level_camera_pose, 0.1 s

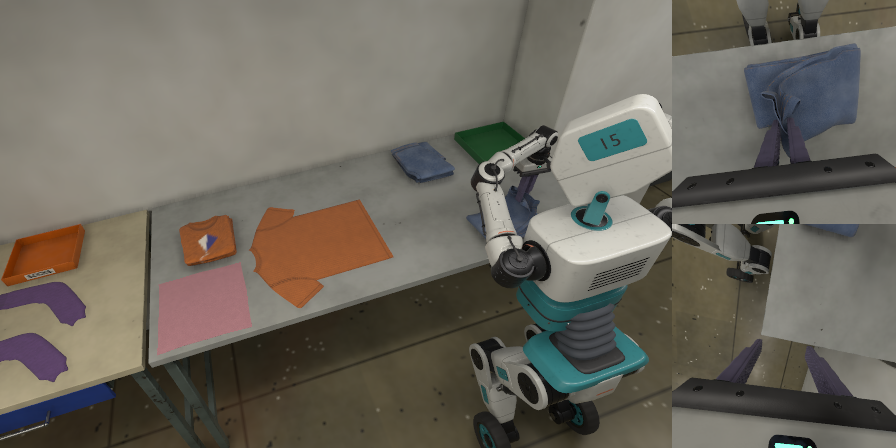R 967 983 1256, 0 100 0, -36 0 93, 80. L 627 1046 1244, -10 99 -3, -95 -10 -30, 14. Base. Camera 1936, -5 67 74, 100 8 0
R742746564500600500464500593080 L657761561490599497405490470014 B500500500

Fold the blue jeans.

L658768561495600499405494470007
